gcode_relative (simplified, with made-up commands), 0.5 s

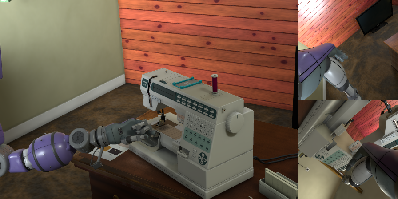R 283 -715 180, -12 -95 27, 99 -12 0, 7, tips 15 31 124, 16 62 125, 6 44 74, -10 40 66. L 420 -16 528, 0 0 -100, -100 0 0, 96, tips 15 12 123, 21 -106 124, 4 -106 125, -13 -107 122. Camera -718 -1567 851, 71 59 -39, 62 -78 -7

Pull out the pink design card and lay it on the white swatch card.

T1 G91 G1 X38.9 Y5.7 Z-16.0
T2 G91 G1 X-0.1 Y-0.1 Z0.0
